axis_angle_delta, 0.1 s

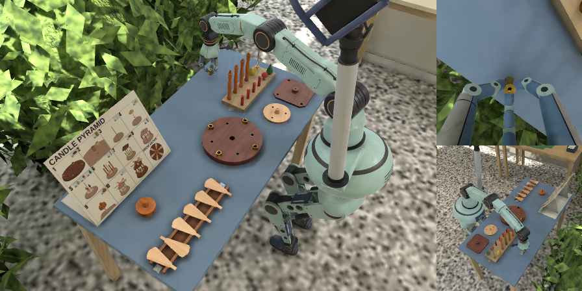R 642 -148 58, -1 0 -100, -25 97 0, 16, tips 0 -15 146, 14 9 146, -13 8 146. Base. Camera -169 1067 1186, 34 -55 -76, -84 -54 1

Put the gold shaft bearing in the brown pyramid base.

position: -0.1 0.2 0.5; gripper: 0.1; thumb: 0.0 1.5 -0.7; index: -1.9 -1.1 -1.1; middle: 1.9 -1.0 -1.1
